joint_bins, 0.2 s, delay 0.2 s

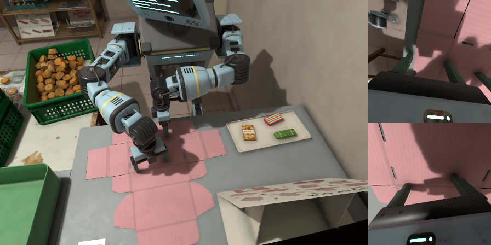R joints 134 22 -103 66 102 -86 23, 642 -171 15, 0 0 -100, -32 95 0, 104. L joints 133 -4 -95 83 97 -85 1, 466 -107 15, 7 0 -100, 100 7 7, 80. Torso joints 305. Base. Camera 1121 -85 808, -64 6 -76, 12 99 -2

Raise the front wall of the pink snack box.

128 128 128 128 128 128 128 243 127 128 128 124 128 128 124 185 128 128 128 128
